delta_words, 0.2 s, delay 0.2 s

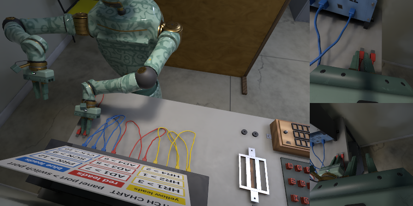R -508 625 475, -12 82 -56, -97 1 23, 27. L -350 790 384, -16 63 -76, -98 0 20, 14. Base. Camera 805, -1 82 57, 100 2 0

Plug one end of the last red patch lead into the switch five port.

R near 1 L right 5 up 53 away 24 tipaway 0 close 14 B500500500
